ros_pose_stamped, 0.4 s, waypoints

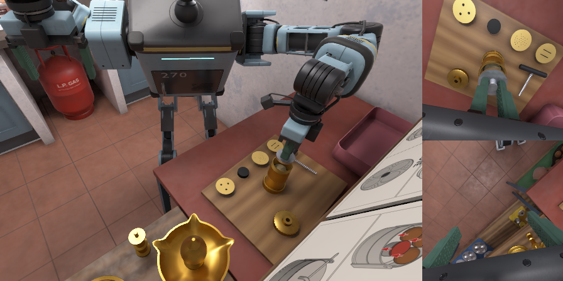R 411 -283 323, 0 0 -100, 0 100 0, 110. L 543 234 165, 1 -1 -100, -76 65 -1, 15. Base. Camera 911 -22 628, -67 11 -74, 11 99 5
right_pose: {position: {x: 0.4106, y: -0.2829, z: 0.3231}, orientation: {x: 0.000, y: 1.000, z: 0.000, w: 0.000}}
right_gripper: {position: 0.1100}
left_pose: {position: {x: 0.5428, y: 0.2343, z: 0.1653}, orientation: {x: -0.415, y: 0.910, z: -0.007, w: 0.001}}
left_gripper: {position: 0.0152}
base: {forward: 0.0000, left: 0.0000, turn_left: 0.000}

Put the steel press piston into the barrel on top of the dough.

right_pose: {position: {x: 0.4105, y: -0.2830, z: 0.3230}, orientation: {x: 0.000, y: 1.000, z: 0.000, w: 0.000}}
left_pose: {position: {x: 0.5433, y: 0.2351, z: 0.1391}, orientation: {x: -0.415, y: 0.910, z: -0.007, w: 0.001}}
left_gripper: {position: 0.0089}
base: {forward: 0.0000, left: 0.0001, turn_left: 0.000}
